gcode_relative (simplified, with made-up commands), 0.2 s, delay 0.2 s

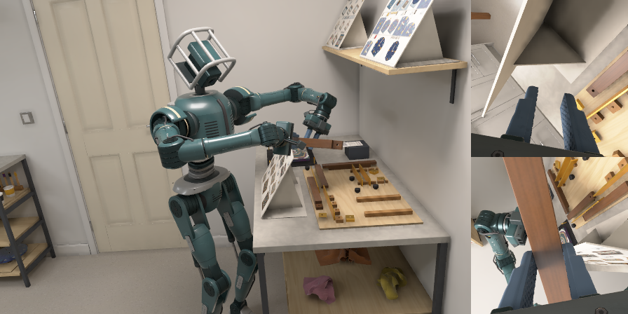R 493 -14 363, -12 91 -39, 5 -39 -92, 29. L 403 230 262, -17 -58 -80, 47 67 -58, 26. Base. Camera 1183 -1100 770, -63 70 -33, 76 64 -11

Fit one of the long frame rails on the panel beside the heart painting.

T1 G91 G1 X2.9 Y-4.5 Z-3.0 A-6.4 B-1.2 C1.9 S19.0
T2 G91 G1 X-15.0 Y40.1 Z-24.9 A8.1 B-4.0 C-5.4 S26.3
